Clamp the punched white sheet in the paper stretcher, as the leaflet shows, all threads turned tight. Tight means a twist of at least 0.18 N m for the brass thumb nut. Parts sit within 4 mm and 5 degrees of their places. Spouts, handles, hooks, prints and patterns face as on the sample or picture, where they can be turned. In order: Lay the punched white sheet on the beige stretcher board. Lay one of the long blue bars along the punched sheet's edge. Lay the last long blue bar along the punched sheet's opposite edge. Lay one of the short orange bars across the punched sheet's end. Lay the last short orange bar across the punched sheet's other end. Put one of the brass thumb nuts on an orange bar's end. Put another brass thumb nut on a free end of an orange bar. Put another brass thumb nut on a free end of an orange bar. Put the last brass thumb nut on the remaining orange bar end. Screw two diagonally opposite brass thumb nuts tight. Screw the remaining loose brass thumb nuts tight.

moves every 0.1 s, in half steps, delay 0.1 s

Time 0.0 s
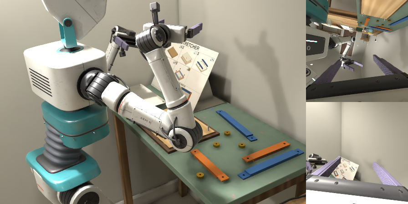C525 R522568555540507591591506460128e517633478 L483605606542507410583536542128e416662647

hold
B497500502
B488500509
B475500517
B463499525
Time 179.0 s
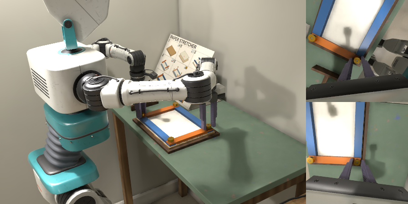C525 R546679568500600500581499558034e528603495 L476680604500600500478500403033e433618665

R500502500498386501500 L500500500500384500500e500504500
R501500502500386500500 L500502500500384500500
R500498500500386500500e499494498 L500500500500386500500
R500500500500384500500 L500500500500386500500
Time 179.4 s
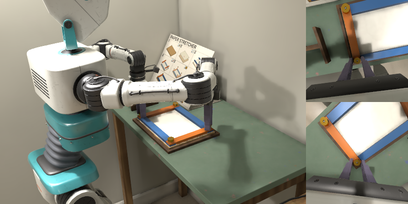C525 R546679568500600500508500600034e528604495 L476680604500600500561500420033e433619665

R500500500500384500500 L500500500500384500500
R500502500498388501500 L500500500500386500500
R500500500500396500500 L499500498499396498500
R500500500500410500484 L500500500499412498484e498502501
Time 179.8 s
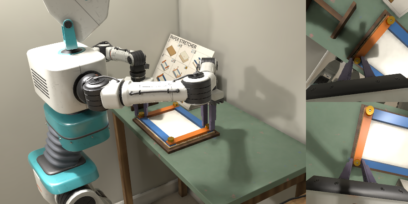C525 R546680568500600500431500572034e528605495 L476680604500600500600500493033e432623664

R500500500500448500500 L500500500500448500500
R500500500500482500500
L500500500500498500500
L500500500
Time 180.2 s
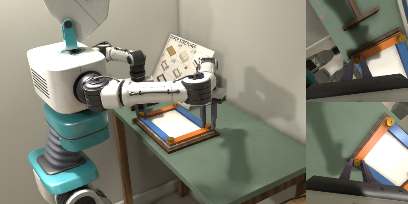C525 R546680568500600500415500553024e528605495 L476680604500600500599500516023e432622664

hold
R502500499500508500500 L500500500500506500500
R502500499500540500500 L500500500500538500500
R502500499500574500500e500494500 L500500500500574500500
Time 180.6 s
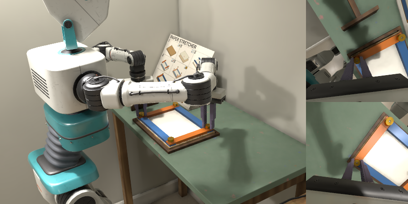C525 R546680568500600500423500564024e528605495 L476680604500600500600500504023e433622664

R502500499500598500500 L500500500500598500500
R502500499500610500500 L500500500500610500500
R502500499500616500500 L500500500500614500500
R502500499500616500500e500496500 L498500501500614500500
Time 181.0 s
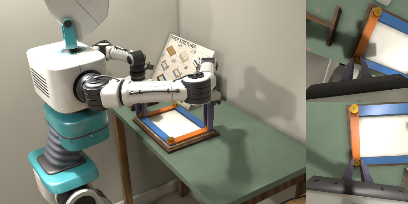C525 R546680568500600500492500600024e528604495 L476680604500600500572500431023e432620665

R502500499500616500500 L498500501500614500500
R502500499500616500500 L498500501500616500500
R501500497500616500500e499496498 L498500501500616500500
R501500497500616500500 L498500501500616500500
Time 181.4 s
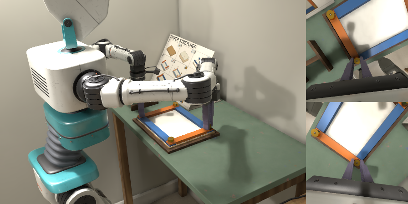C525 R546680568500600500571500570024e528604495 L476680604500600500493500400023e433618665

R501500497500618500500 L498500501502616499500
R501500497500618500500 L498500501502614499500
R501500497500616500500e499492503 L499500503500614500500e499484503
R501500497500616500500 L499500503502616499500
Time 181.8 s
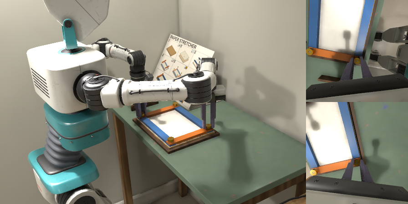C525 R546680568500600500600500490024e528603495 L476680604500600499419500442023e433616665

R501500497498616501500 L499500503502616499500
R501500497498616501500 L499500503502614499500
R501500497500616500500 L499500503502614499500
R501500497500616500500e499494498 L499500503502616499500
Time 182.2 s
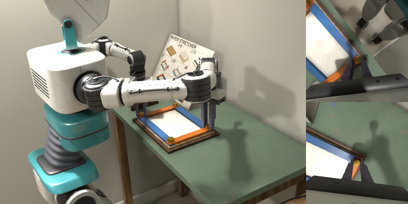C525 R546680568500600500556500417024e528603495 L476680604500600499403500525023e433615665

R501500497500618500500 L499500503502616499500
R499500498498618501500 L501500502502614499500
R499500498498616501500 L501500502502614499500
R499500498500616500500e499492503 L501500502500616500500e498490501
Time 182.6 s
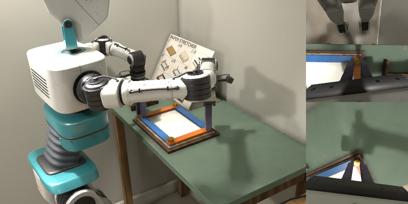C525 R546680568500600500471500404024e528602496 L476680604500600500457500590023e433614665

R500500500500616500500 L501500502500616500500
R500500500500614500500 L501500502500614500500
R500500500500604500500 L501500502500604500500
R500500500500588500500 L500500500500588500500
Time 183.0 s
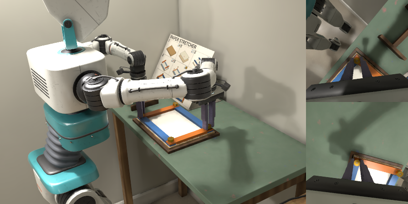C525 R546680568500600500409500458024e528601496 L476680604500600500539500592023e433613665

R500500500500552500500 L500500500500554500500
R502500499500518500500
hold
hold
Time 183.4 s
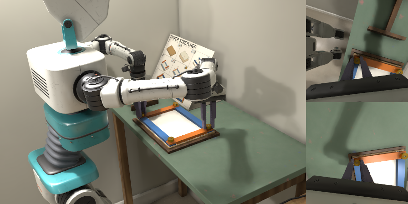C525 R546680568500600500402500480024e528601496 L476680604500600500560500580023e433613665

R500500500500500500510 L500500500500500500510
hold
hold
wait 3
R500500500500480500500 L500500500500480500500
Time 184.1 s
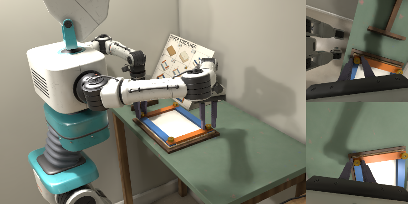C525 R546680568500600500402500480034e528601496 L476680604500600500560500580033e433613665

R500500500500444500500e499494503 L500500500500442500500e498496501
R500500500500412500500 L500500500500412500500
R500498500500394500500 L500500500500396500500
R500500500500388500500 L500500500500386500500
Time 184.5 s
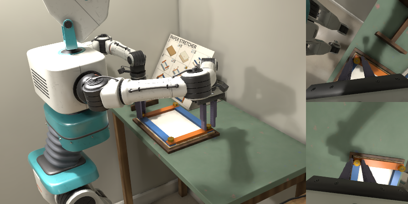C525 R546680568500600500423500436034e528601496 L476680604500600500515500599033e433613665

R500500500500386500500 L500500500500384500500
R500500500500384500500 L500500500502384499500e500502500
R500500500500384500500 L500500500502384499500
R500500500500384500500 L500500500500384500500
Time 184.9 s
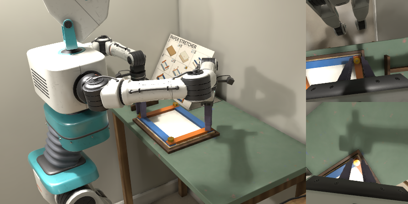C525 R546679568500600500500500400034e528602496 L476680604500600500433500574033e433614665

R500502500500384500500 L500502500500384500500e500506500
R500500500500384500500e499498498 L500500500500384500500
R500500500500384500500 L500498500500384500500
R501498502500384500500 L500500500500384500500
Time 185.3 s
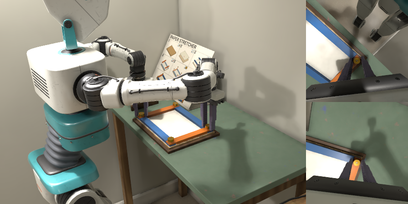C525 R546680568500600500577500436034e528602496 L476680604500600500400500496033e433616665

R500500500500384500500 L500500500500384500500
R500500500500384500500 L500500500500384500500e500502500
R499500498500384500500 L500500500500386500500
R500500500500384500500e500498500 L500500500500386500500
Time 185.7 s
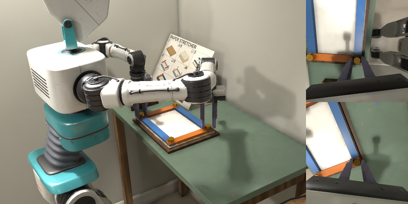C525 R546680568500600500598500520034e528604495 L476680604500600500440500420033e433617665

R500500500500384500500 L500502500500384500500
R500500500500384500500 L500500500500384500500
R500502500498386501500 L500500500500384500500
R500500500498386501500 L500500500500384500500e498508501
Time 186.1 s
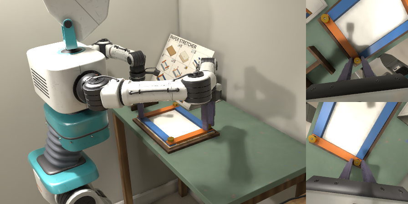C525 R546680568500600500547500588034e528604495 L476680604500600500524500403033e433619665

R500500500500384500500 L500500500500384500500
R500500500500384500500e499496498 L500500500500384500500
R500500500500384500500 L499500498499384498500
R501498502500390500500 L500500500499390498500e496508502
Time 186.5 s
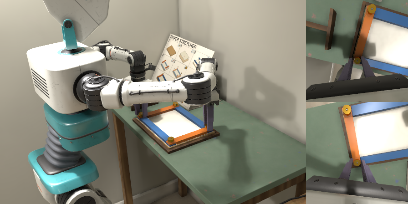C525 R546680568500600500462500593034e528604495 L476680604500600500590500457033e432622664

R500500500500400500500 L500500500500400500500
R500500500500428500484 L502500499500428500484
R500500500498468501500 L500500500500468500500
L500500500500492500500
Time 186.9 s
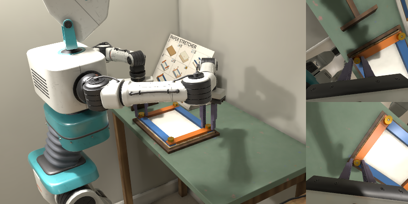C525 R546680568500600500415500552034e528605495 L476680604500600500598500519033e432623664

R500500500500500500500
hold
hold
R501500497500520500500 L500500500500520500500
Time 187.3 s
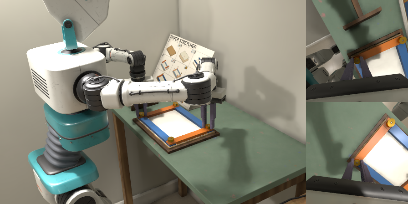C525 R546680568500600500414500551024e528605495 L476680604500600500598500520023e433623664

R501502497500556500500 L500500500500556500500
R502502499500586500500 L500500500500586500500
R502502499500604500500e501494502 L500500500500604500500e500484504
R502502499500610500500 L500500500500610500500
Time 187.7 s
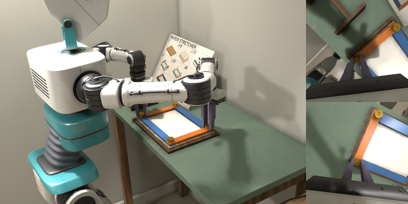C525 R546680568500600500447500585024e528604495 L476680604500600500596500472023e432621665

R502502499500612500500 L500500500500612500500
R502502499500614500500 L498500501500614500500
R502502499500614500500 L498500501500614500500
R502502499500614500500e500494500 L498500501502614499500
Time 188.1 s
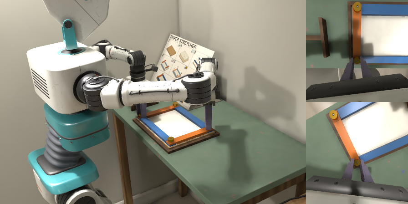C525 R546680568500600500529500596024e528604495 L476680604500600499542499409023e432619665

R501502497500614500500 L498500501503614501500
R501500497500614500500 L498500501501614502500
R502502499500614500500 L498500501501612502500
R502502499498614501500e500492504 L498500501502612499500
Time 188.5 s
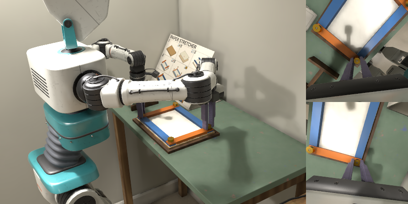C525 R546680568500600501592500540024e528604495 L476680604500600500458500409023e433618665

R502502499498614501500 L498500501502614499500e501488502
R502500499499616498500 L499500503501614502500
R502500499499616498500 L499500503501614502500
R502500499499614498500 L499500503502614499500
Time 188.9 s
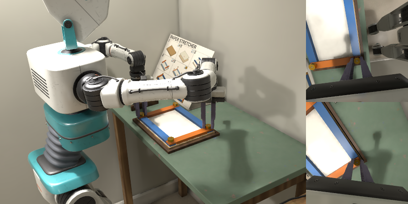C525 R546680568500600500590500456024e528602496 L476680604500600500404500472023e433616665

R502500499500612500500 L499500503502614499500e499490503
R502502499500608500500 L500500500500610500500
R502502499500600500500 L499500498500600500500
R499500498499590498500 L497500499500588500500
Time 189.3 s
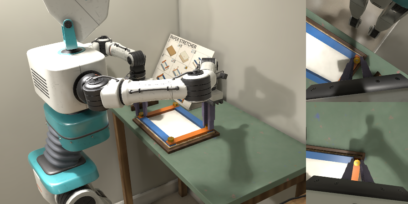C525 R546680568500600500530500404026e528602496 L476680604500600500414500552025e433615665

R499500498499580498500 L498500501500578500492
R500500500500572500491e500490504 L498500501500572500500
R502500499498570501500 L501500502500570500500e502488499
R499500498498568501504 L501502502500570500492
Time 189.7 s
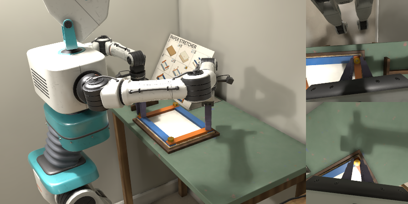C525 R547680568500600500472500404025e528601496 L476680604500600500457500590025e433613666

R499500498500570500500 L500500500500570500500
R500500500500572500500 L498500501500570500500
R500500500500570500500 L498500501502570499500
R498500501500554500500 L500500500502552499504
